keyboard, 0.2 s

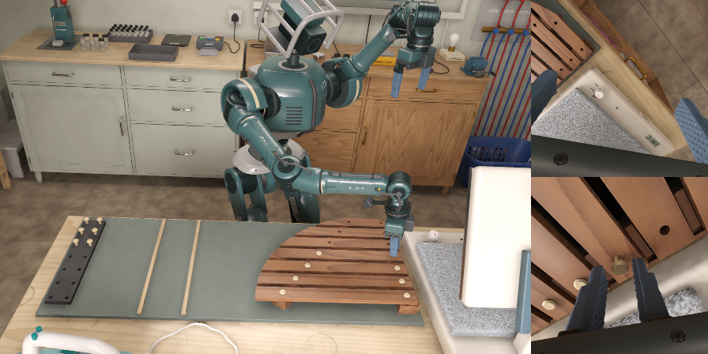R 413 869 986, 13 99 -6, 38 0 92, 25. L 443 501 1263, 0 100 0, 81 0 59, 110. Base. Camera 952, 3 55 84, 100 -5 0

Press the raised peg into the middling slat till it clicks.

R> d1 r1 s15
